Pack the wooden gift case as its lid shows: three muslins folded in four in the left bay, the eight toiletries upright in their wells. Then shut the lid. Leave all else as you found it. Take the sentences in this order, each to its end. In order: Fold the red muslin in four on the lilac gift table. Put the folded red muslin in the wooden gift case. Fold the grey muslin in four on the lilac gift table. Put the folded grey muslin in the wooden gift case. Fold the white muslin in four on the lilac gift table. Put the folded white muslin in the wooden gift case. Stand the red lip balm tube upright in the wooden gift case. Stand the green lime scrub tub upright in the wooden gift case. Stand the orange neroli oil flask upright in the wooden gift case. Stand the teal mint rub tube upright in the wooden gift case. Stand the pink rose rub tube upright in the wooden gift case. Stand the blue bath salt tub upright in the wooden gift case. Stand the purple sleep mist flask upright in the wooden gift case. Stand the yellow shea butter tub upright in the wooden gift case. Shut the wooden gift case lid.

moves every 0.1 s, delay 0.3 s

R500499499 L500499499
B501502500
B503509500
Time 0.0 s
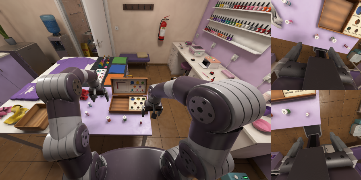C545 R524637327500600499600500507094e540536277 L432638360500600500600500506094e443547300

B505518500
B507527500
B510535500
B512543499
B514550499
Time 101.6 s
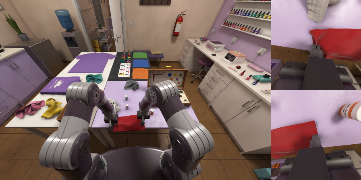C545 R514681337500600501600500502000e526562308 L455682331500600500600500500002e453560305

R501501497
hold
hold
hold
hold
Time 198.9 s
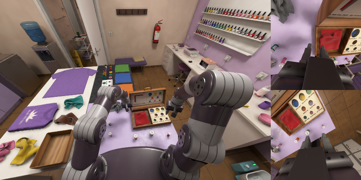C545 R564649337502600505597499476042e554539290 L486692371518598500598482500032e467584324

hold
hold
hold
hold
hold
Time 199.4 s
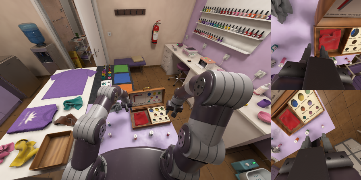C545 R562650337501600505597500476042e551539291 L484691372517599500599483500032e464584325

hold
L493499498500499500500
L485499496500498501503
L476499494500497502500
L468499493500496503500
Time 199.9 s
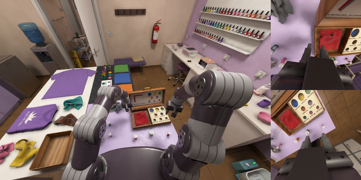C545 R562650337501600505597500476042e551539291 L483691371517598500598483500032e464584325

L464499493500496503500
L463499493499495504500
L464500494499495504500
L465500495500495504503
L467499497500495504500
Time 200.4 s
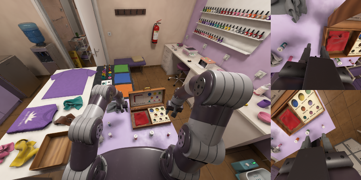C545 R562650337501600505597500476042e551539291 L467691368512599501599488508035e456580324

L469499498500495504500
L471500499500496503500
L472502501500497503500
L473505504500498503500
L473508508500498502500
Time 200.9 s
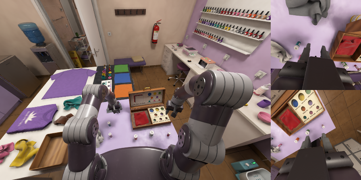C545 R562650337501600505597500476042e551539291 L451691367506600501599493516038e447579323

L474512512500498502500
L474516514500498502500
L474519517501498502500
L475521520501498502500
L477522521
